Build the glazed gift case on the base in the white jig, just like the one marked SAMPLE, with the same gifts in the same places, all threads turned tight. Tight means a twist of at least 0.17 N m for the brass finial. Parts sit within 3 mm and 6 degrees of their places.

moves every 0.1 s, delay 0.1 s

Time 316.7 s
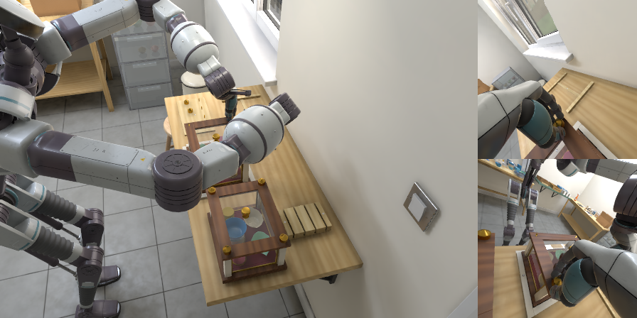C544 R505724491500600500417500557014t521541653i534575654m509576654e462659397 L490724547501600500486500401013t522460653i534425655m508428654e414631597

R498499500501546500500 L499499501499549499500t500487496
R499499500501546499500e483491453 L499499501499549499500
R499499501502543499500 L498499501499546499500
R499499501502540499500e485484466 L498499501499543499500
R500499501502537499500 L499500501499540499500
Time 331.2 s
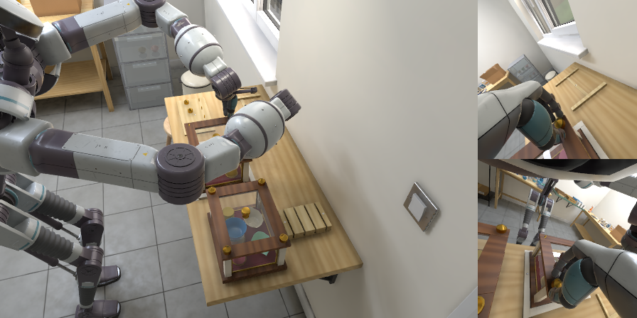C544 R504724491499600501405499532024t522535654i534580655m509580654e463660402 L489724547501600499514499401025t521464653i534419655m509419654e416636596

Rt499501500i499498500m500499500 L501500500500501500500i500503499m500501500
R500501500500501500500i499495500m500496500 L500500499500502500500t500496500i500506499m500505500e500495499
R500501500500502500500i500495500m500496500 L500500500500502500500i500506500
R500500499500503500500i500495500m500495500 L500499500500502500500t500496500i500499500m500505500
R500500499500503500500i500495500m500495500 L500500500500503500500t500501500m500505500
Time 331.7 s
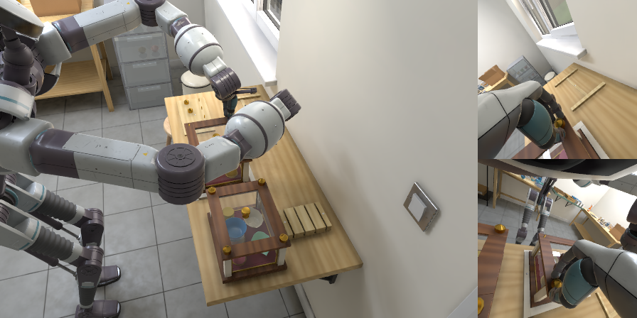C544 R505724491500600501406499534020t521535654i534575655m509577654e463660402 L490724547501600499512499401019t521462653i534423655m509424654e416635596

R500500500500505500500i500495500m500499500 L500500500500506500500m500505500
R500500500500513500500t501502500i500499500 L500500500500512500500m500505500
R500500500500521500500t501508499i499498499m500497499e495499477 L500500500500521500500t500497500i499501500m500500499
R500500500500532500500t502513497i499496498m499494498 L500500500500534500500t500493499i499503500m500501499e483489519
R500500500501542499500t502515496i499493498m499492497 L500499500500544500500t501490498i499504499m500503498
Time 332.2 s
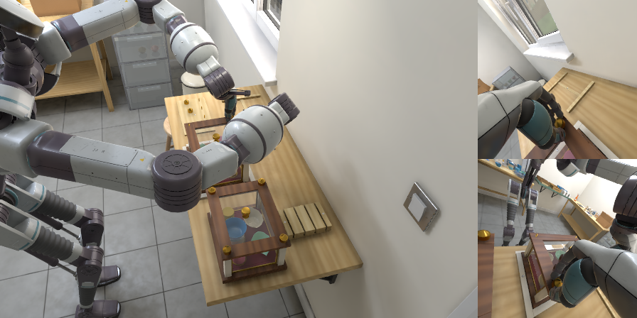C544 R504724491500600500417500556016t521537654i534572655m509575655e462660396 L489724547500600500486500401017t521462653i534421654m509428654e413634599

R500500500501546499500t501514496i499494498e483496449 L500499501499548499500t501490497i500505498e467489532
R500500500502546500500t501515496i499492498m500491497 L499500501499549499500t501490497i499506498m500505498
R500500500502544500500t500514496e484487459 L499499500499546499500t501490497i499507498m499506498e463496532
R501500500502541499500 L500499500499543499500t501490497i499508498m499506497
R500500499502537499500i498494498 L500499499498539499500i499509498e469502526
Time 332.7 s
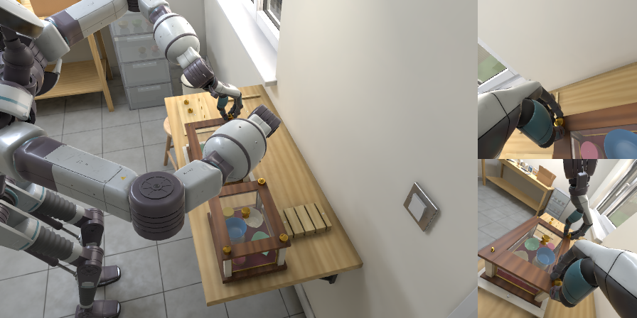C544 R504724492499600499485501599014t522539653i534570655m509575655e454656375 L489724548500600501415501447013t522458652i534421654m509429654e398629614

R500500499502533499500 L500499499498535500500m500505498
R501500499501530499500e493478489 L499499499498532500500e479499517
R501500499501529499500 L499499498498530500500i498510497
R500500498500528500500e496494493 L499499498498529500500e488489506
R500500498500527500500e497514493 L499500498498529500500
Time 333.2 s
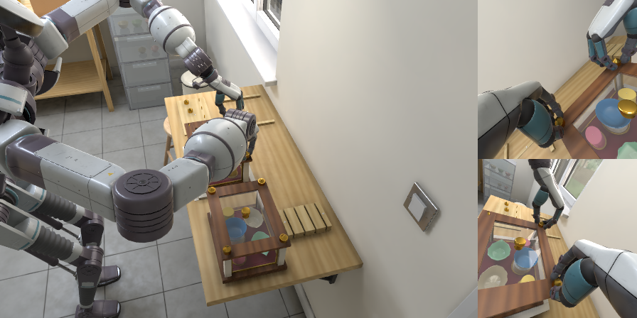C544 R504724492499600500543500590014t521539653i534571655m509575655e450646366 L490724548500600501400500506011t521457652i534420655m508430654e385629624

R501500498500526499500e498525495 L499500497499528500500
R500500498500525499500 L498500497499526501500
R500500498500524499500 L498499497499524501500e499509503
R500500499499523499500 L498499497499523501500e497527508
R500500498499522499500 L498499496498524501500e496543511
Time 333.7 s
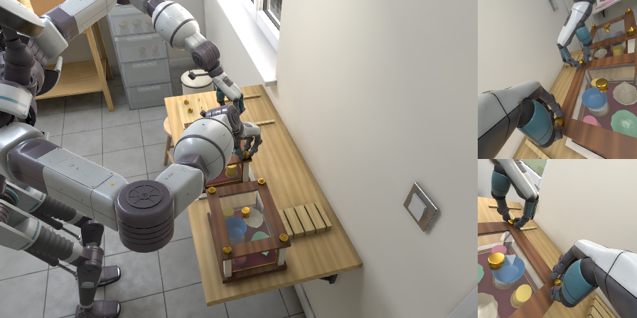C544 R505724492500600501579500561014t521539653i534571655m509575655e450653365 L490724548501600501415500553011t520457652i533421655m508430654e383626625

R500500498499524500500 L498500496499526501500e498551509
R500500498500527500500 L497500496499529501500e502551504
R500500498499529500500 L497500496499531501500e507540498
R500500498499532500500 L497500496499534502500e516528490
R500500498499536500500 L496500496500539502500e523521484
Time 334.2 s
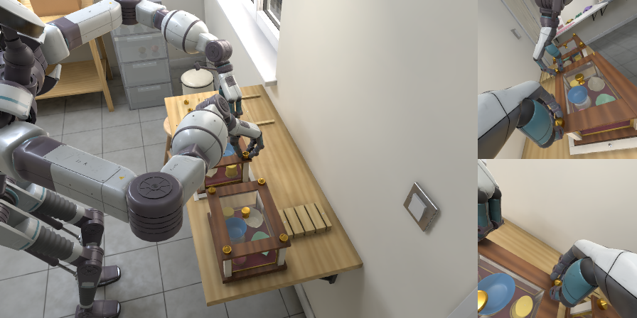C544 R505724492499600501599500517014t522539653i534571655m509575655e453654372 L491724548502600501453500588012t520457652i533421655m508430654e384649628

R499500498499540500500 L496500496500543502500e530517478
R499500498499544500500 L496500496500547502500t504490498i499510497e537513471
R499500499499546500500 L496500497500549503500e539509466
R499501499499546500500e513494549 L495500498501550503500e541504462
R498500499498544501500e511476547 L495500498501547502500e537501463
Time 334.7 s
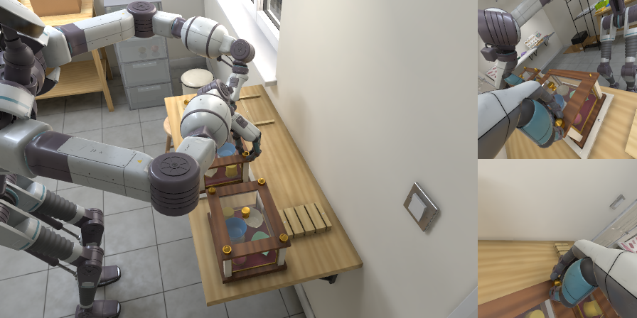C544 R505724491500600502581501442014t522538653i534571655m509574655e460658392 L491724547502600500534500594012t519459653i534423654m508430654e400657615

R498500500498535501500e508471539 L495499499501537502500t506488497i499507498e528494470
R498500500498524500500e504477527 L495500500501525502500e519492479
R497499500499512500500 L495499500502512502500
L495499501502504502500
hold
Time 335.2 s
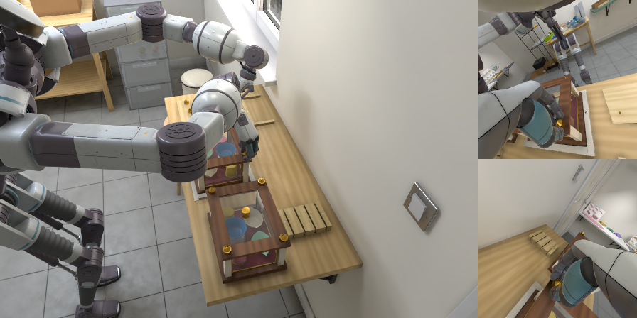C544 R505724491500600500546500411014t521538653i534570655m509575655e464647408 L491724547502600500575499567012t520460653i534424654m508432653e412655602

hold
R498500500500497500500t500510498i499497499m499494498e500493500 L495499502500496502500t503491498i499505499m500501499
R498499500500493500500t500502500i500499500m500499500e499485498 L496499502500492502500t501498500i500501500m500501500
R498498500500485500500t500499500i500501500m500501500e497479491 L496498503500485501500t500501500i500499500m500499500
R498498500500475500500 L496497502500476501500
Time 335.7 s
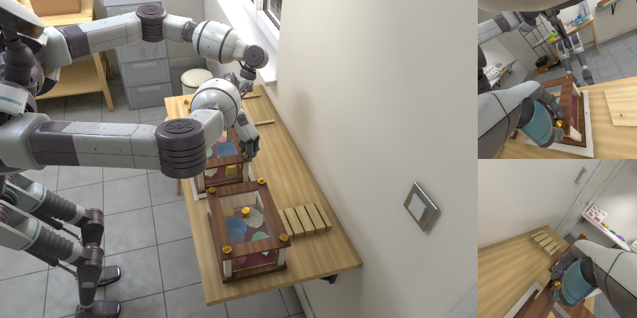C544 R505724491500600500551500414016t522537654i534571655m509575655e464644409 L491724547501600500570499572013t519460653i534423654m508431654e412655603

R498498500500463500500t499500500i500501500m500501500e494486471 L495498502500462501500t501501500i500499500
R498498500500453500500t499500500i500501500m500502500 L496499502499451501500i500498500m500500499e460498540
R498498500501449500500t499497500i500503500m500504500e488499449 L497498502499446500500t502502500i500496500m500498499e455493541
R498498500501449500500t499496499i500508500m500505500 L498498502499447500500t502503500i500497500
R499500500501454500500t500498499i500508499m500503499e485503453 L498500501498453500500t501503500i500499500e462487529
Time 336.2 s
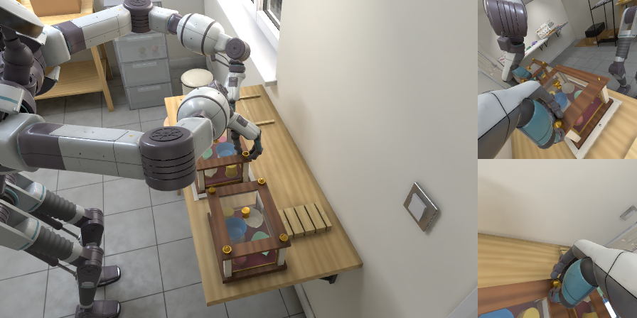C544 R505724491499600499596500472022t521534654i534575655m509578655e460637393 L490723548500600502499498600021t520463653i534420654m508424655e397653618

R500499501502460500500t500501499i499506499 L499499501498459499500t500501500i500502500m500503498
R499499501502464500500t500503500i500502500e486500465 L499500501498462499500m500504498
R499500500502468500500 L498501501498466500500m500504498e483477510
R500498500502472500500i500499500 L498500500498471500500m500504498
R500498500502474500500 L498500500499473500500
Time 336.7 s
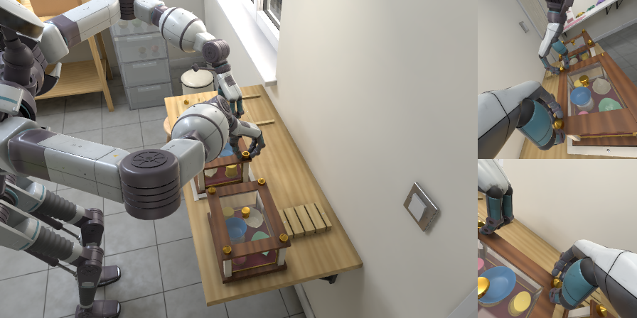C544 R505724491499600499593501537025t521535653i534581655m509580654e453638374 L490723548500600501434499575022t520465653i534421654m508424654e383643628

R500498501502474499500i500499500e493499487 L498501500500473500500m500505498
R499498501501473500500 L498501500500472500500e496497502
R499498501501472500500 L498500499500471500500m500506498e494517506
R500500501501472500500 L498502500500470500500e498524504
R501498501501472500500 L499501500500470500500
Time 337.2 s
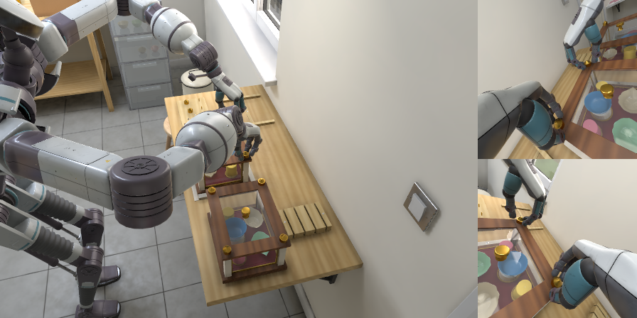C544 R504724491500600499565501576024t521535653i534580655m509580654e450636369 L490723548500600500406500534022t520465653i534421654m509424653e380639629

R500498500501472500500 L499501500500470500500m499506498
R500498500502473500500e501523497 L499501499500471500500
R501498501502473500500e501538496 L498501499500471500500m499505499
R501499501501472500500e502546500 L499501499500470501500
R501499501500468499500e505546509 L499502499500466501500
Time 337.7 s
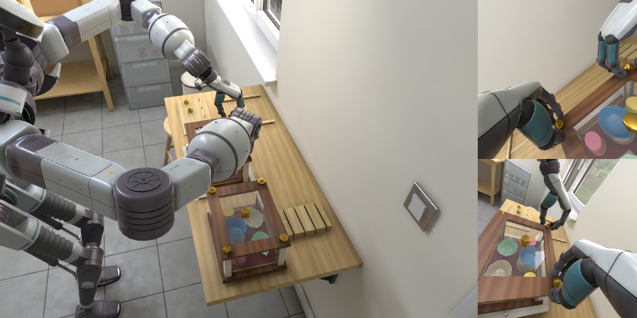C544 R504723491499600500520500598024t521535653i534580655m509580654e451645367 L490723548501600499402501482021t520465653i534420655m508427653e384644627

R501500500500464500500 L499502499501461501500i500502500
R501500500500459500500 L499502499501456501500i500502499m501502499e536502472
R502499501500454500500 L501500498501450501500
R501500502500450500500 L501501498501446501500m501500500e543507460
R501500502500448500500 L500502497501445501500i499501500m500499500e542501457
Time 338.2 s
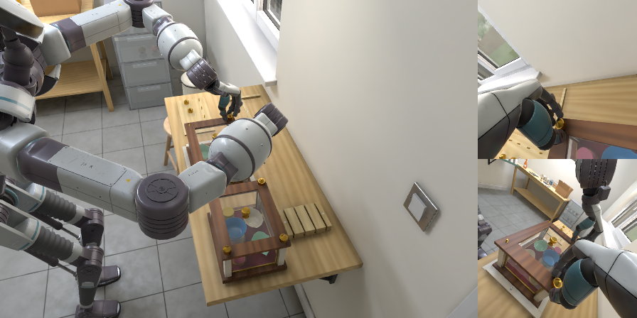C544 R504723491500600501449500586024t521535653i534580655m509580654e456661379 L490723547501600498443499418019t520465653i534422654m508429653e399646616

R501499502500452500500 L500502498502449501500e538483456
R500501501499462500500 L499502498502461502500i499500500m500500499e529475463
R500501500498475500500 L500500499501474501500i500499500m501500500e518477474
R500501500498488500500 L499500499501487501500m500499500
hold
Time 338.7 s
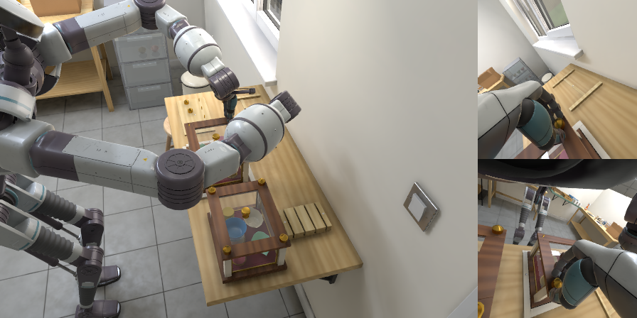C544 R504724491499600501406499535024t521535653i534580655m509580654e462662400 L490724547502600499510499400020t520465653i533422654m509427653e414639598

hold
R501500501500500499500
hold
hold
hold
hold
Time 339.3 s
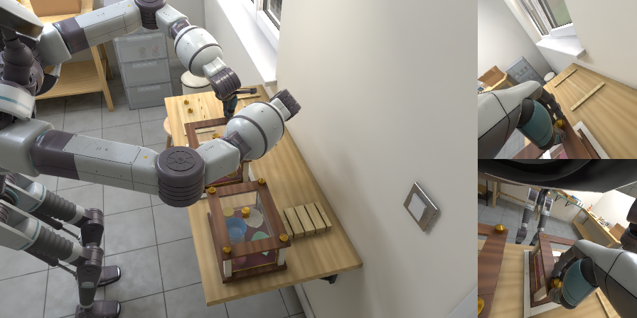C544 R505724491500600501406500534024t521535653i534580655m509580654e463662402 L490724547501600500511500401021t520465653i533421654m508427653e415638597

L500501500
hold
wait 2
R500500499500501500500t500503500i500497500m500498500 L500500500500501500500t501495500i500501501m501499502
Rt500505500i500495500m500495500 Lt501493500i500503501m501501502
R500500500500502500500t500505500i500495500 L500501499500502500500i500504500m501502501
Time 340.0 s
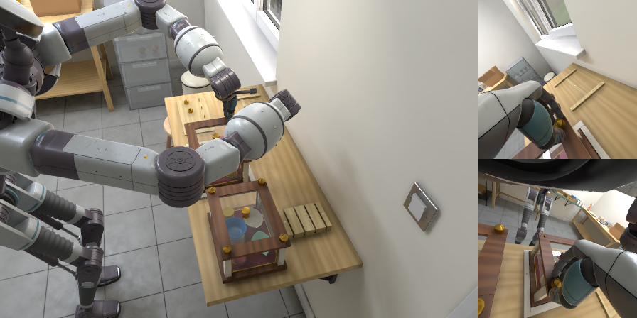C544 R505724491500600501406500535022t521537653i534579655m509579654e462662402 L490724547501600500510500401019t521463654i533421655m509426654e415639597

R500500500500503500500t500500499i500495500m500495500 L500501499500503500500t501499500i500501500m500505500
R500501500500503500500t500499500i500495500m500501500 L500501500500504500500t501496499i500503499m500502499
R500501500500505500500t500501500i500499500m500499500 L500500500500505500500t501490497i499506498m499503498
R500501500500512500500t501508499i499498499m500497499 L500500500500512500500t501487497i499507498m499503498
R500501500500521500500t501513497i499497498m499494498 L500500500500521500500e489492513
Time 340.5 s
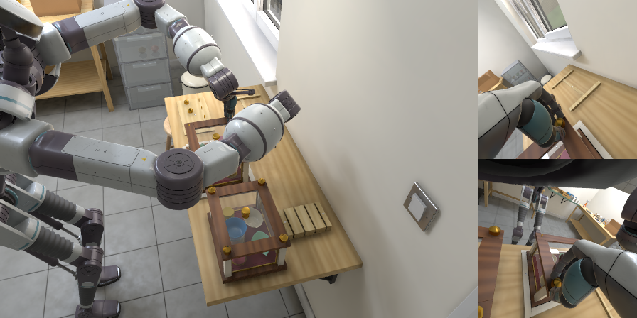C544 R505724491500600500409500542018t521537654i534574655m509577655e462662400 L490724547501600500502500400015t522460653i534423655m509428654e415638597

R500501499501535500500i499496498e491500462 L500500501500536500500m500503499e480487522
R499500500501546500500t502512496i499495498m499494497 L500500502499548500500t501488496i499507498m500504498e471486531
R499500500501550500500t502513496i499494498 L499499501499552499500t501487496i499508498m500505498
R500500500501549499500t503513496e482492452 L499500501499552499500t501486496e461494537
R500500500502544499500 L500500501499547499500
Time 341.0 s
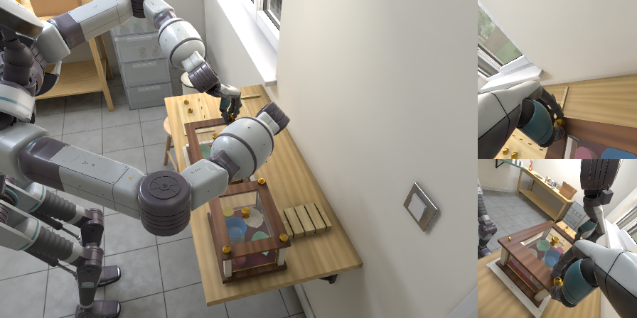C544 R505724491499600499461501592013t520540653i534573654m508575654e457661381 L490724547500600500432500426013t521459653i534422655m509428654e403633610

R500500500503539499500e486485469 L500500500498541499500i498509497e467500528
R500500500502536499500 L500500500498538500500
R500500501501533499500 L500500500498536500500e474499519
R500500501501531499500 L499500499498534500500
R500500500501531499500e496493492 L499500499498532500500e485490509
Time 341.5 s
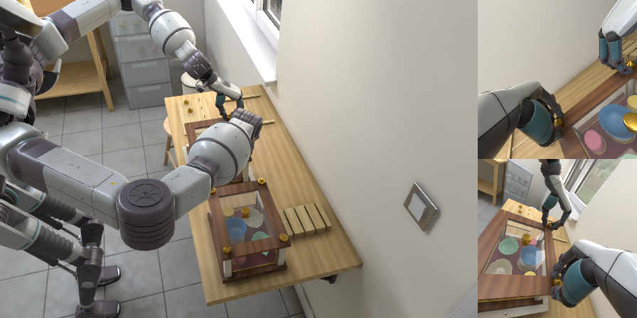C544 R505724491499600499529501596013t520540653i534573654m508574654e450653367 L490724548500600501400500491013t521458653i534422655m508427654e388632623

R500500500501528500500 L499500499498530500500
R500500500501525500500 L499500498499527500500e494491503
R500500501500524499500 L499500498499525500500
R500500501500523499500 L499500498499524500500
R500500501500523499500 L499500498499524501500e498518505
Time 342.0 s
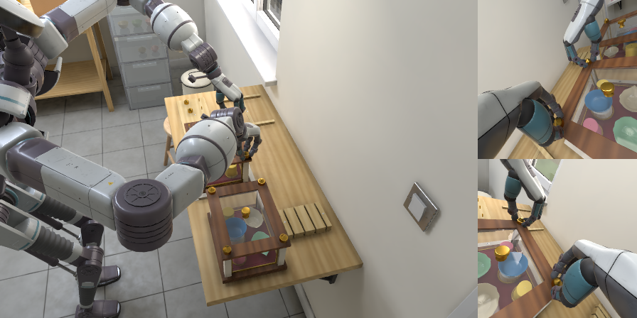C544 R505724491499600500571500570013t520540652i534573654m508575654e449651365 L490724548501600501409500542013t520458653i534422655m508427654e383627625

R501500500500524499500 L499500498499525501500e496534509
R501500501499525499500 L499500498498526501500e498544508
R501500501499525499500t505513497i498494498e508501516 L499499497498526501500e501546505
R501500500499525499500 L499499497499527501500
R501500500499529500500e511501523 L498500497499531501500
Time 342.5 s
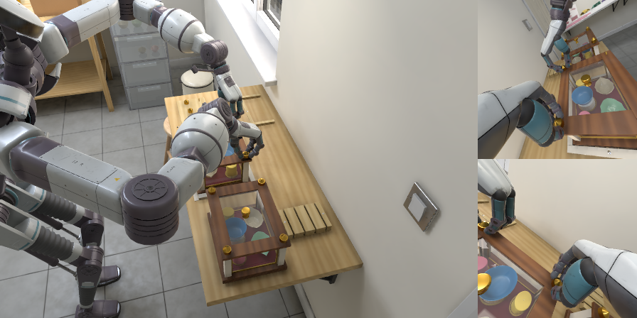C544 R505724491500600501595500533013t520540653i534573654m508574654e452652370 L490724548501600501439500579013t519458653i534423655m508427654e382644628

R500500500499534500500 L498500497500536501500
R501500500499538499500e515503536 L498500497500541502500t504487496m500507497
R501500500499544499500 L498500497500547502500
R501500500498550500500e516507551 L498500497500552502500e542512465
R501500500498552500500e515503555 L498500497500555502500
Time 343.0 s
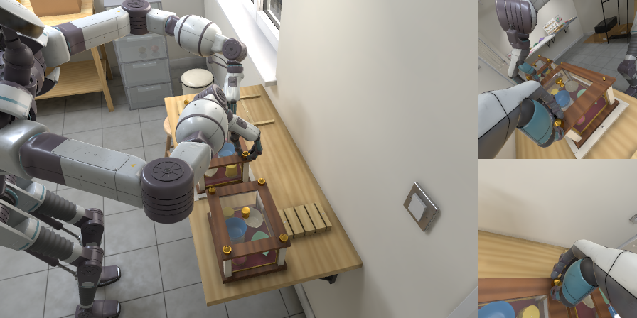C544 R505724491500600502593501464013t520540653i534573654m508574653e458655385 L490724548502600500509500600013t519459653i534424654m508427654e394656621

R500500500498550500500e513486554 L498500497501553502500
R500500499498540500500e509474544 L497499498501541502500
R500499499497527501500t507514496e505475532 L497499499501527502500
R499499499498514501500 L497499499501514502500
hold
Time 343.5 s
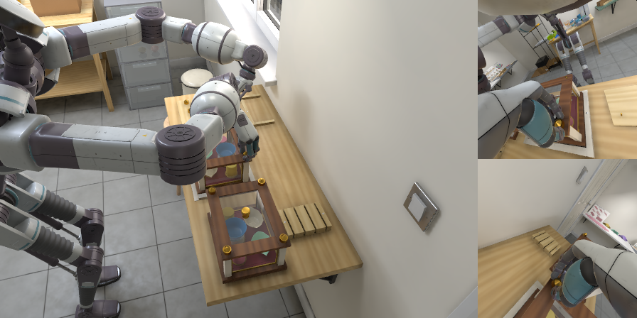C544 R505724492500600501548501412013t519540653i534573654m508575654e464648407 L491724547502600499573500568013t521461653i534425654m508429654e411657603

hold
Rt505510498i499496499m500497499 L497499500501500501500t502488497i499504499m500502499
Rt501503500i500499500m500499500 Lt501497500i500501500m500501500
Rt500499500i500501500m500501500 Lt500501500i500499500m500499500
hold
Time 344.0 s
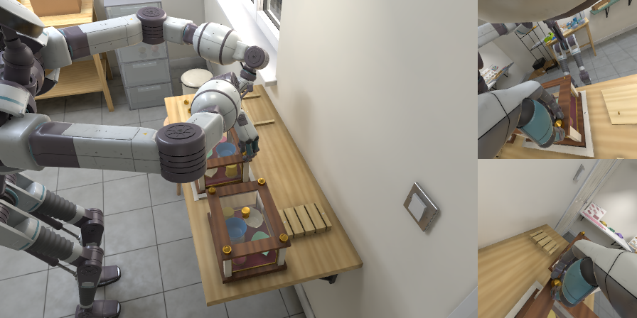C544 R505724492500600501547501412015t519539653i534573654m508575654e464647408 L490724547501600500575499567015t520462654i534424654m508429654e412657602

Rt500500499i500501500m500501500 Li500499500m500499500
Rt500500499i500501500m500502500 Lt501500500i500498500m500499500
R500500500t500498500i500503500m500504500 Lt501502499i500496500m500496500
Rt500496500i500505500 Lt501504499i500494500m500490500
L499500500t501503499i500496500m501489500
Rt501498500m500501500 Lt501501500m501493500
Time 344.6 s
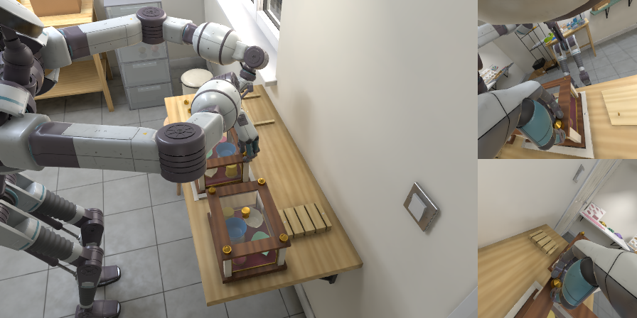C544 R505724491500600501547501412022t519536653i534577654m508579654e464647408 L490724547500600500575500567023t521466653i534420654m508424654e412657602

Ri500502500m500502500 Lt500499500m501498500
Rt502500500 Lm500501500
Lt500499500
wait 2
R500488500i500501500e499481501 L499487500500499500500t500503500i500497500m500497500
R500476496500498500500e498474496 L497476503500497500500t500504500i500496500m500496500
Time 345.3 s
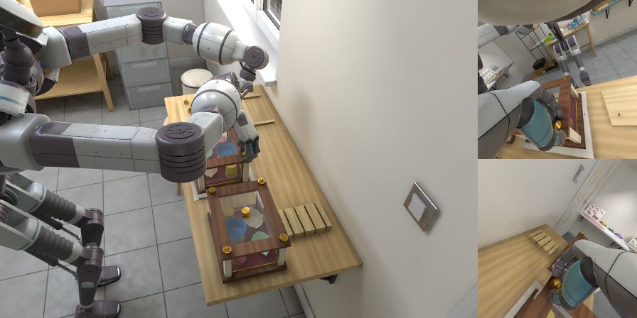C544 R505724491500600500547501412027t521534653i534581654m508581654e464647408 L490724547500600500574500567028t521466653i534418654m509418654e412657602

R500469482500490499500e494475474 L486479516500488499500
R498477464499483500500e489482451 L472495530500479500500
R499481452500478500500e483485437 L466506538499474500500
R498486448500475501500e477489430 L466513539499471500500
R499492446500473501500e471495426 L467520537499469501500
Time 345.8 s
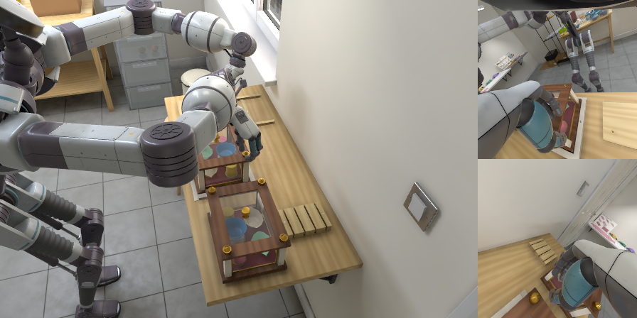C544 R505712479501600500565500424027t521534653i534582654m508581654e459635391 L481718558501600501554499584035t521470653i534414654m509414654e397654618

R500492447500471500500e464497425 L470519535499469500500e438505539
R499494447500471500500e458501425 L471520534499469500500e439504533
R499495447500471500500e453505428 L471519533499469500500e438503529
R499497448501471500500e448510432 L470522533499470500500e438504525
R500497449501471500500 L470522534499470499500e438503521
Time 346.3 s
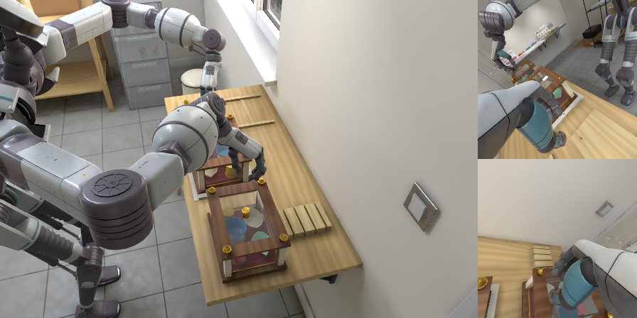C544 R504708450500600499595500468027t521534653i534582654m508581654e439635352 L465728576500600501500499600036t521470653i534414654m509414654e366657637

R500496450501471500500 L471522534499469499500e438501517
R500498450501471501500 L470524535499469500500
R500499450501471501500 L469525534500472500500
R501499450501472500500 L471524533500475499500
R501499451501473500500 L476520526500480499500
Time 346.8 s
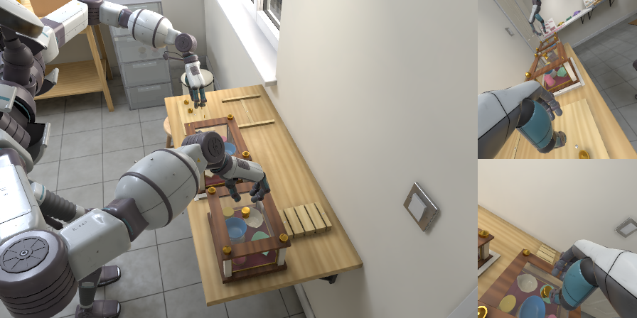C544 R503707424500600499597500522027t521534653i534582654m508581654e410642324 L449740595500600500447500585036t521470653i534414654m509414654e334658646

R501499452500474500500 L483515520500486499500
R502500452500475501500 L491509512500493500500
R502501451501476502500 L496504505500497500500
R502501450501476502500
R501501448500477501500
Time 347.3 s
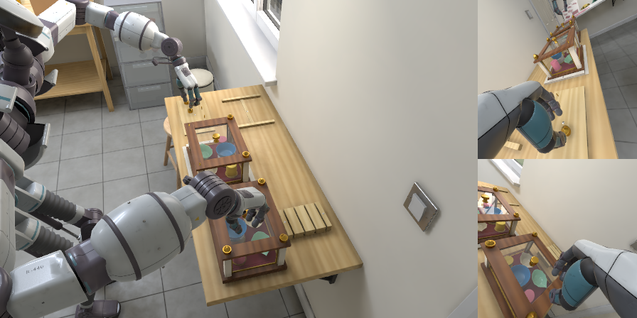C544 R503706398501600500576500566027t521534653i534582654m508581654e392649314 L441747604501600500429501571036t521470653i534414654m509414654e321658647

R501500453500480501500
R500500464500485502500
R501500478500491502500
R501500490
hold
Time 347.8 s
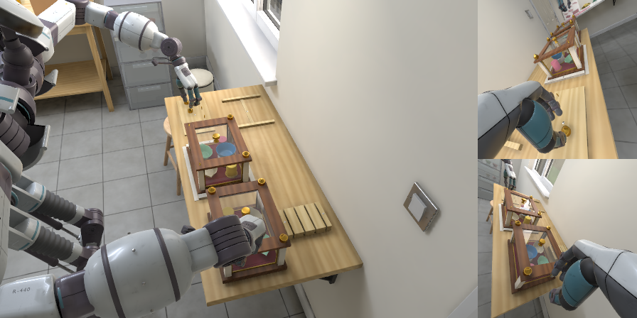C544 R503706377501600500551499586027t521534653i534582654m508581654e388650313 L441747604501600500429500570036t521470653i534414654m509414654e320658647

hold
R500500501500500500500 L500508501
L500516501
L500520501
L501519501e507501500
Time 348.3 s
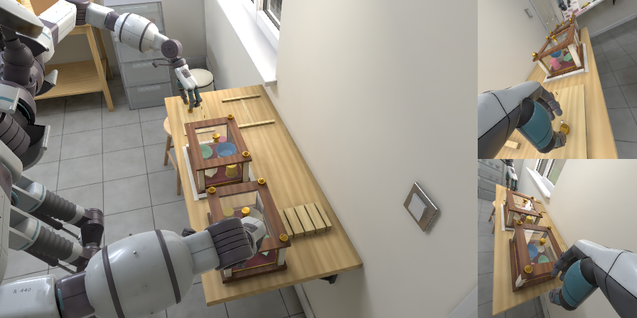C544 R503706376500600500550499586027t521534653i534582654m508581654e388650313 L441750604501600500429500571036t521470653i534414654m509414654e321659647

L501518500
L500514500
L499509500
hold
hold
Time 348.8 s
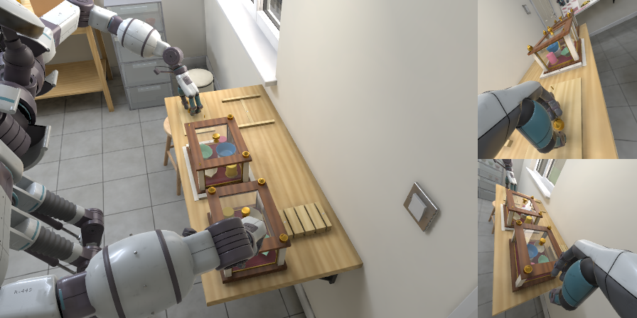C544 R503706376500600500550499586027t521534653i534582654m508581654e388651313 L442759604501600500429500571036t521470653i534414654m509414654e324660647

hold
Lt500497500
Lt500494500i500504500m500504500
hold
Lt500495500
Lt500496500i500504500m500504500
Lt500496500
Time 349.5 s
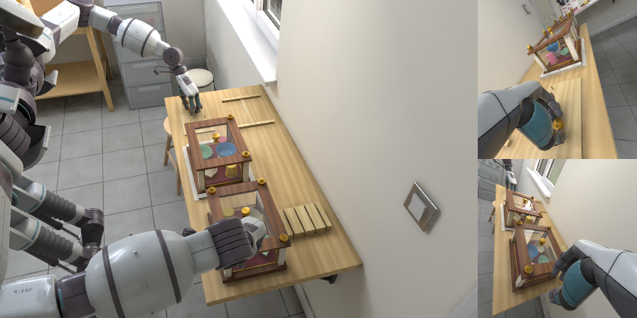C544 R503706376500600500550499586027t521534653i534582654m508581654e388651313 L442759604501600500429500571027t521465653i534418654m509418654e324660647

Lt500496500i500504500m500504500
L500500500500501500500t500495500i500504500m500504500
Lt500495500i500504501m500504501
Lt500500499i500499500m500504500
Lt500496498i500501499m500500499
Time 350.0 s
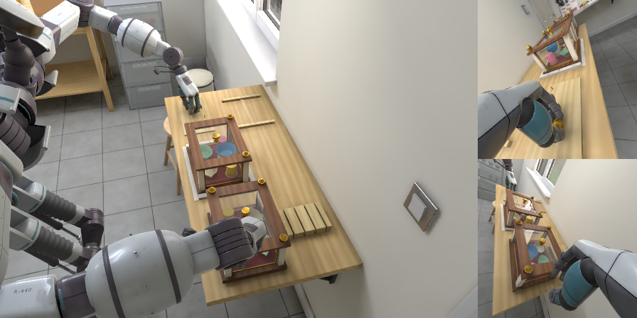C544 R503706376500600500550499586027t521534653i534582654m508581654e388651313 L441759604500600500430500571018t521461654i534423655m509423654e324660647

L500501500t501492497i499503498m500501498
L500499500t501491498
L500489499500499500500t501494499i499502499
L501478497500498500500t501494499i500503499m500503499
L503469487500495500500
